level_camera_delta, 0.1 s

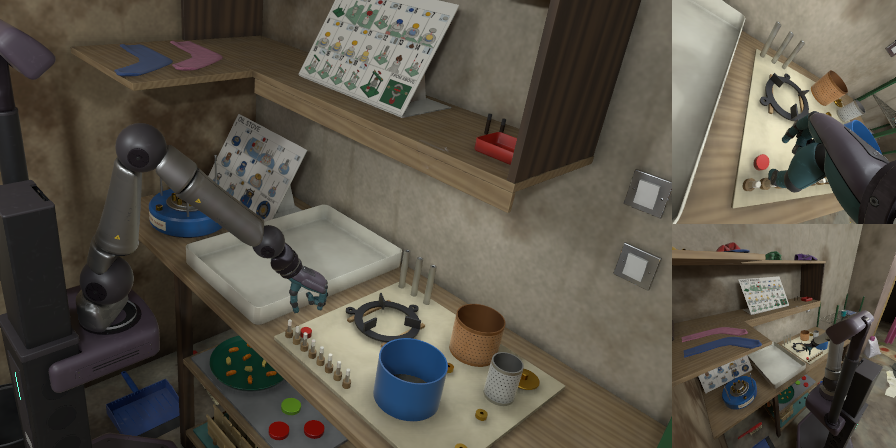R 12 908 1265, 0 100 0, 96 0 29, 29, tips 15 16 125, 15 77 125, 6 43 75, -10 40 66, -22 39 60. Base. Camera 1008, 4 46 88, 100 -9 0

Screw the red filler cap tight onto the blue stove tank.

R500503498500500500499t500500500i500500500m500500500r500500500l500500500 B500500500
